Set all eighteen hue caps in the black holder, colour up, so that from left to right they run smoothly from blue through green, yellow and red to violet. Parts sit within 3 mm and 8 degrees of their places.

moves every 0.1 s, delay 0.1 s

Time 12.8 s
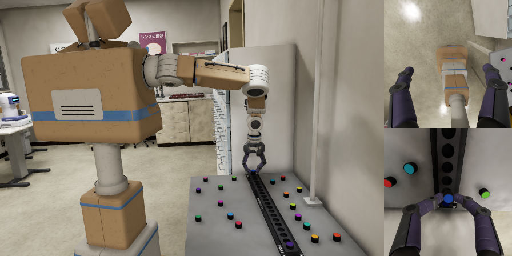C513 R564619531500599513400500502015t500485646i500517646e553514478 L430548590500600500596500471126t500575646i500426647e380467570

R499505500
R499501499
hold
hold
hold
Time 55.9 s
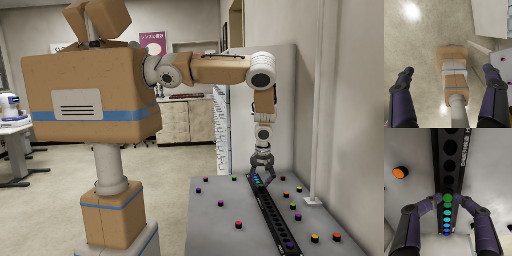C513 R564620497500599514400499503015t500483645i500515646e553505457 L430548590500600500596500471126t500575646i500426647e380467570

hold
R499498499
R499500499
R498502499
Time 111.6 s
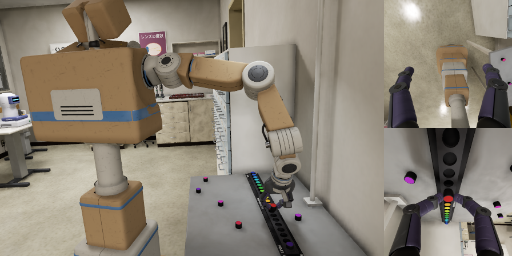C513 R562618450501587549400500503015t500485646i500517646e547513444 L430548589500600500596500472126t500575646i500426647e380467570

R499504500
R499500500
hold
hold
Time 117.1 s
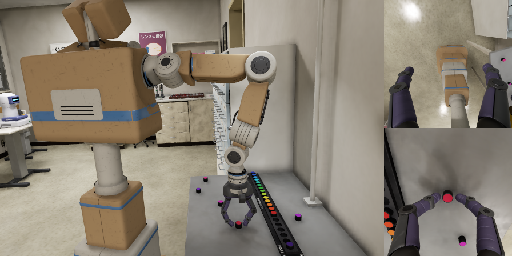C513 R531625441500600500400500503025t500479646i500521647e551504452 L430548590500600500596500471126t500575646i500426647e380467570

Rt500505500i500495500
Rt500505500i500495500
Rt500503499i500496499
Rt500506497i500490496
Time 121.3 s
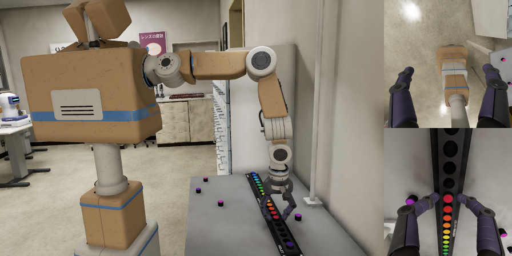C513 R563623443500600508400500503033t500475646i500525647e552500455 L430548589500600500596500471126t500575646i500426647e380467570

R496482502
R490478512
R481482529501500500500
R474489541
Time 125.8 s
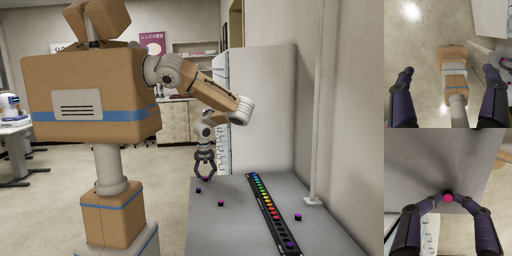C513 R508625535501599512400500503016t500484646i500516646e541540487 L430548590500600500596500471126t500575646i500426647e380467570

R499487498
R502476494e510484501
R510474479501500500500e518473486
R519479463502500500500
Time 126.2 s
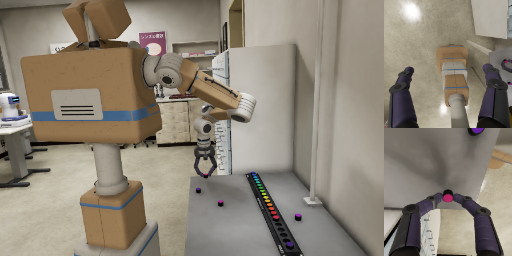C513 R509619533501599513400500503016t500484646i500516646e543538488 L430548590500600500596500471126t500575646i500426647e380467570

R524487452
R526494449502500501500
R526499450
R527499450502500500500
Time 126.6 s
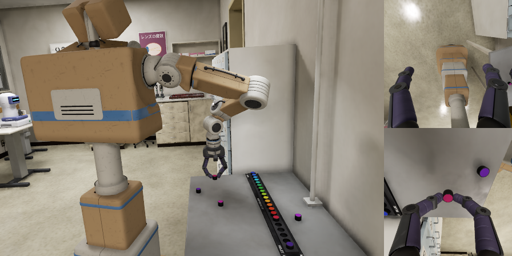C513 R519615514500599515400500503016t500484646i500516646e551523469 L430548589500600500596500471126t500575646i500426647e380467570

R527498449502500500500
R527498450503500500500
R527498451503500500500
R528498450503500500500
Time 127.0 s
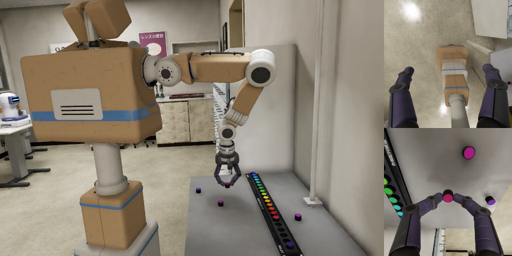C513 R531615493500598518400500503015t500484646i500516646e552502455 L430548589500600500596500471126t500575646i500426647e380467570

R528498450503500500500
R528498450503500499500
R528498449503500499500
R527499450
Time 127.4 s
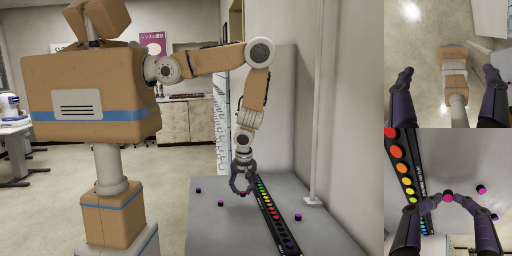C513 R543615472501598521400500503015t500484646i500516646e551491453 L430548589500600500596500471126t500575646i500426647e380467570

R527499450502500500500
R527499450502500500500
R527499449503500499500
R526500451
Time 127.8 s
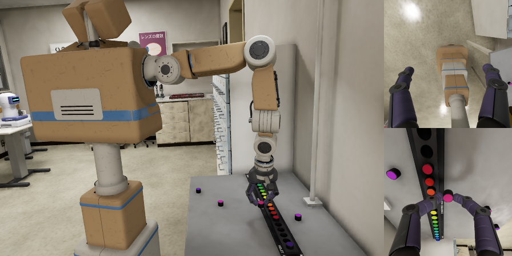C513 R554615451500597523400500502015t500484646i500516646e551493452 L430548589500600500596500471126t500575646i500426647e380467570

R520504460502501499500
R514508473
R506510486501500499500
R501510495
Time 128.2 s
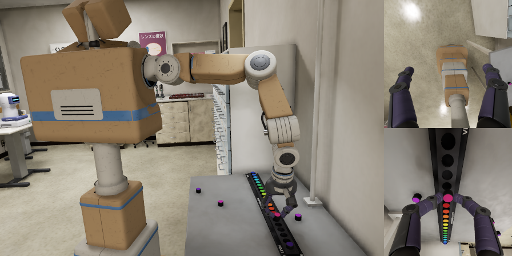C513 R562618437500597526400500503015t500484646i500516646e550504449 L430548589500600500596500471126t500575646i500426647e380467570

R499506499
hold
hold
hold
R499501500
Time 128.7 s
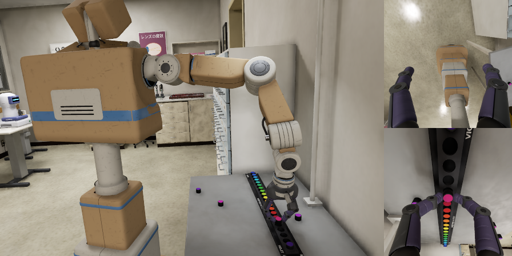C513 R562620436501597526400500502015t500484646i500516646e550508448 L430548590500600500596500472126t500575646i500426647e380467570

R499503500
R499503499
R499501498499500500500
R499502499496500500500
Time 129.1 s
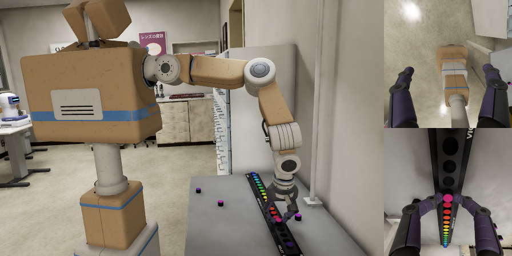C513 R562622436501597526400500502015t500484646i500516646e549510448 L430548589500600500596500471126t500575646i500426647e380467570

R499502502494500500500
R499501502495500500500
hold
hold
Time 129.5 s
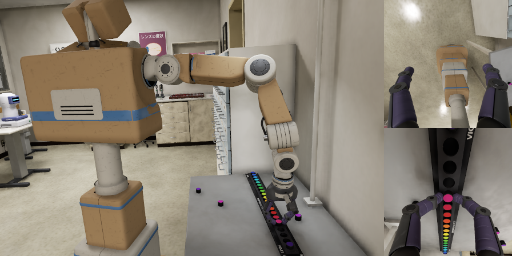C513 R562623436501598520400500502015t500484646i500516646e550507449 L430548590500600500596500471126t500575646i500426647e380467570

hold
Rt500506498i500492497
Rt500499500i500499500
Rt500498500i500502500
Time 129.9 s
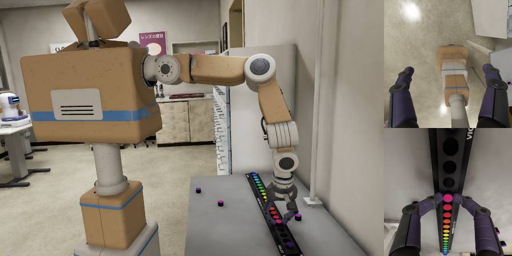C513 R562623436501598519400500502016t500483646i500516646e550506449 L430548589500600500596500471126t500575646i500426647e380467570

Rt500496500i500504500
Rt500494499i500508500
Rt500494500i500509501
Rt500497500i500509501
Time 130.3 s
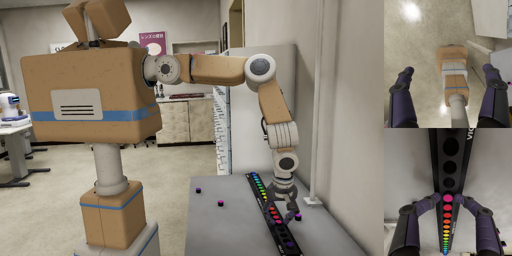C513 R562623436501598519400500502025t500477646i500520645e550507449 L430548589500600500596500471126t500575646i500426647e380467570

Ri500505501
R498493500i500500501
R496483501i500498500
R488478509498500500500
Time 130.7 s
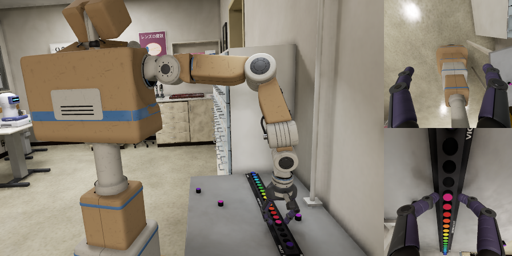C513 R562622437501598520400500502033t500475646i500526647e550506449 L430548589500600500596500471126t500575646i500426647e380467570

R475481523496500500500
R464487533496500501500
R460493537496500501500
R459497537495500501500
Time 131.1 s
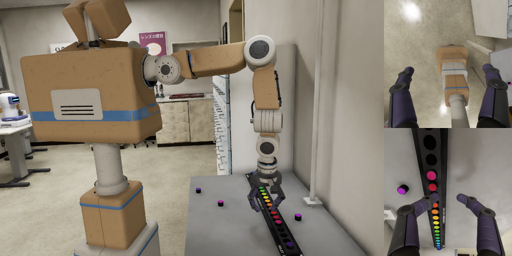C513 R552615447501599515400500503032t500475646i500524647e551493451 L430548590500600500596500471126t500575646i500426647e380467570

R459499538495500500500
R459499537495500500500
R458499538495500501500
R459499537495500501500
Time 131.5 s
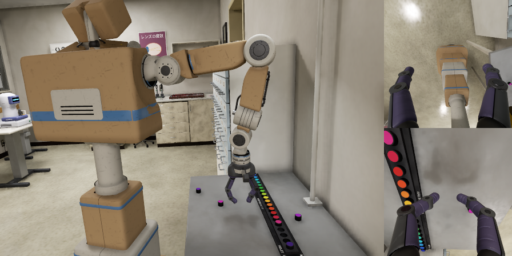C513 R535615462501600507400501503032t500475646i500524647e551491453 L430548589500600500596500471126t500575646i500426647e380467570

R460501536495500501500
R467504530496500500500
R479509519497500500500
R489509509
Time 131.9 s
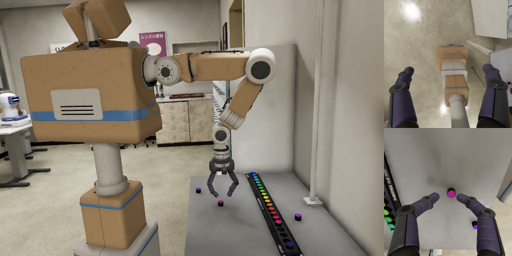C513 R521617477500600502400500503032t500475646i500524647e552501454 L430548590500600500596500471126t500575646i500426647e380467570

R495505502499499500500
hold
R498499499
hold
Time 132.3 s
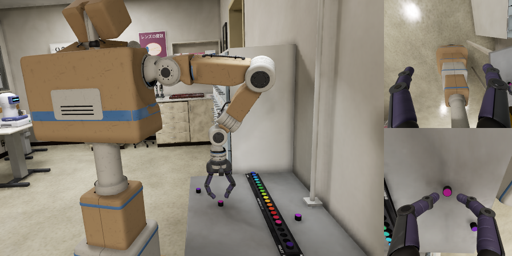C513 R520619478500600500400500502032t500475646i500524647e552507455 L430548589500600500596500471126t500575646i500426647e380467570

hold
R499506499
R500513499
R500514499
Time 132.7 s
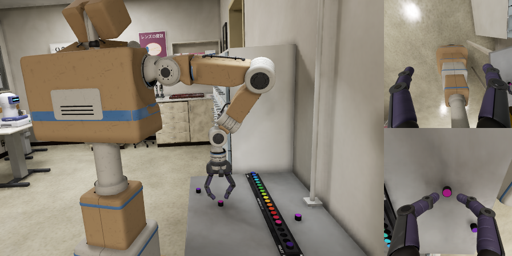C513 R519621478500600500400500502032t500475646i500524647e552508455 L430548590500600500596500471126t500575646i500426647e380467570

R499511499
hold
hold
hold
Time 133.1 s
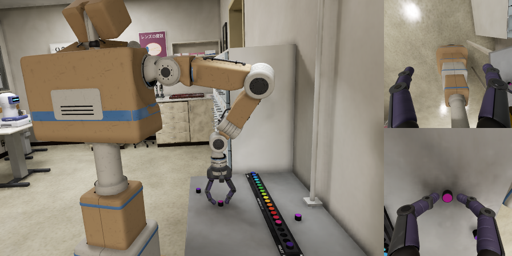C513 R520625478500600500400500502032t500475646i500524647e551512456 L430548589500600500596500471126t500575646i500426647e380467570

R499499499t500505500i500495500
hold
Rt500505500i500495500
Rt500505500i500495500
Rt500505500i500495500
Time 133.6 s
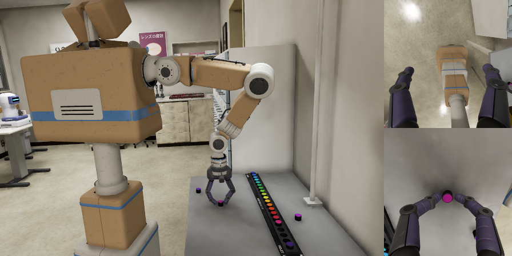C513 R520625478500600500400500502023t500480646i500520647e551512456 L430548589500600500596500471126t500575646i500426647e380467570

Rt500505500i500495500
Rt500502499i500496498
Rt500506497i500490496
Rt500510495i500484493
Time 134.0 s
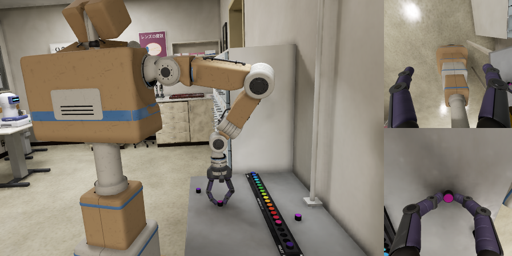C513 R520625478500600500400500502017t500483647i500518647e551512456 L430548589500600500596500471126t500575646i500426647e380467570

hold
R499492499t500510496i500484494
R500481498
R508475489501501500500
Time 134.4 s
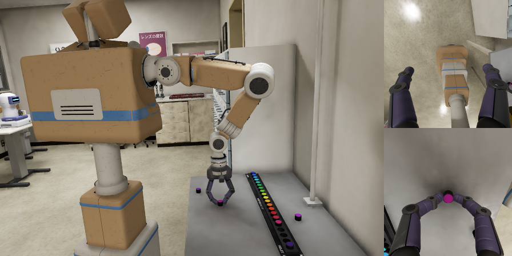C513 R520624478500600500400500502015t500484645i500516646e552511456 L430548589500600500596500471126t500575646i500426647e380467570

R520477474503501500500
R530484463503500500500
R537491458504500500500
R538496457504500500500e496479494
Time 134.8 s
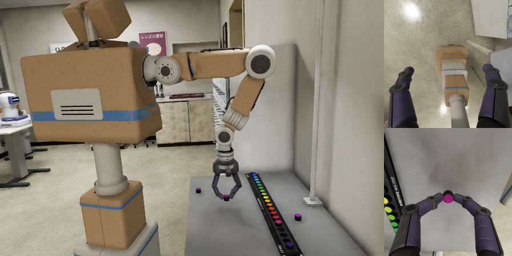C513 R527616469500600503400500503015t500484645i500516646e552496454 L430548589500600500596500471126t500575646i500426647e380467570

R537497457504499499500e497489495
R537498457504500499500
R537498456503500500500
R538499456504500500500
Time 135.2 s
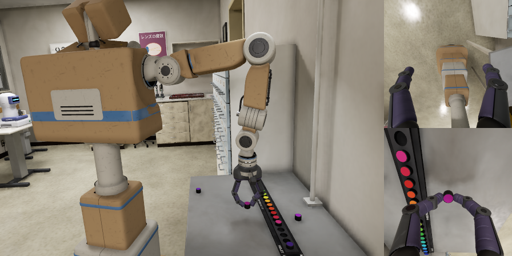C513 R543615452500600508400500503015t500484645i500516646e551490452 L430548589500600500596500471126t500575646i500426647e380468570

R537499456504500499500
R532502461503500499500
R524506471502500499500
R514509482
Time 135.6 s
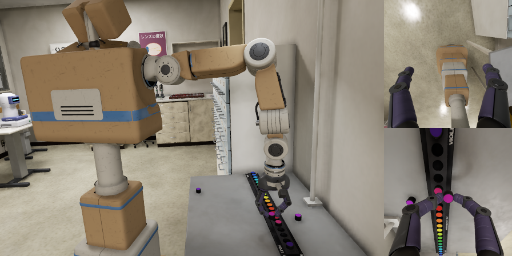C513 R558616434500599513400500502015t500484645i500516646e551497450 L430548589500600500596500471126t500575646i500426647e380467570

R505510493
R500508499
hold
hold
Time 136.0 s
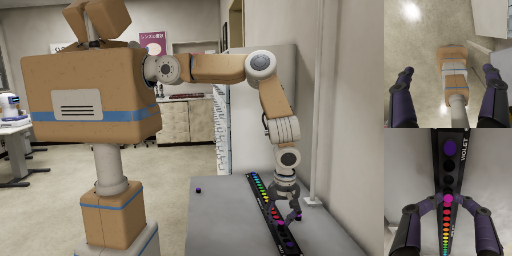C513 R562620430500599514400500502015t500484645i500516646e550504449 L430548590500600500596500471126t500575646i500426647e380468570

hold
R499502499
R499504499
R499503498
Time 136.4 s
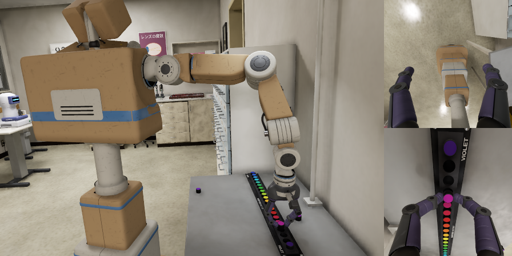C513 R562620430501599514400500503015t500484645i500516646e550505449 L430548589500600500596500471126t500575646i500426647e380467570

R500501497
R499502499497500500500
R498502501495500500500
R498501502496500500500
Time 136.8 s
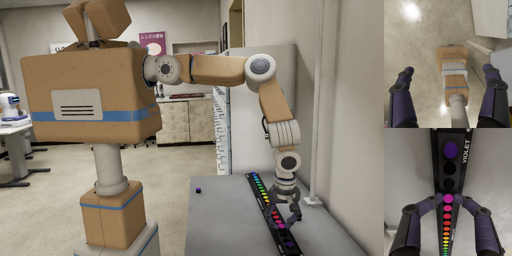C513 R562622429500599512400500502015t500484645i500516646e550506449 L430548589500600500596500471126t500575646i500426647e380468570

R499499500498500500500
R499499500
hold
Rt500507498i500488496
